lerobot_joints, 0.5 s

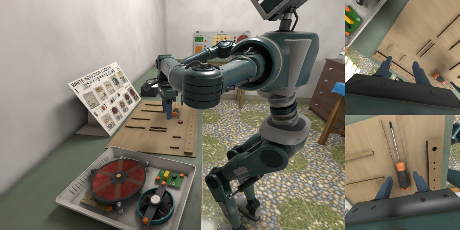R joints 90 -18 -111 52 -76 74 -57, 465 148 850, 0 0 -100, -82 -57 0, 55. L joints 82 96 -83 129 -90 89 -87, 300 394 932, 0 0 -100, 87 -49 0, 56. Torso joints 365. Base. Camera -173 859 1275, 61 -64 -47, -73 -68 -1
{"right_j1.pos": 90.4, "right_j2.pos": -18.2, "right_j3.pos": -110.5, "right_j4.pos": 51.8, "right_j5.pos": -76.3, "right_j6.pos": 74.0, "right_j7.pos": -56.7, "right_grip.pos": 50, "left_j1.pos": 82.5, "left_j2.pos": 96.0, "left_j3.pos": -83.0, "left_j4.pos": 128.9, "left_j5.pos": -89.7, "left_j6.pos": 89.3, "left_j7.pos": -86.6, "left_grip.pos": 51, "t1.pos": 365.1, "forward.pos": 0.0, "left.pos": 0.0, "turn_left.pos": 0.0}

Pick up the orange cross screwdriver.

{"right_j1.pos": 86.2, "right_j2.pos": -19.3, "right_j3.pos": -112.9, "right_j4.pos": 48.2, "right_j5.pos": -78.2, "right_j6.pos": 71.6, "right_j7.pos": -57.7, "right_grip.pos": 38, "left_j1.pos": 82.5, "left_j2.pos": 96.0, "left_j3.pos": -83.0, "left_j4.pos": 128.9, "left_j5.pos": -89.7, "left_j6.pos": 89.3, "left_j7.pos": -86.5, "left_grip.pos": 51, "t1.pos": 365.1, "forward.pos": 0.0, "left.pos": 0.0, "turn_left.pos": 0.0}
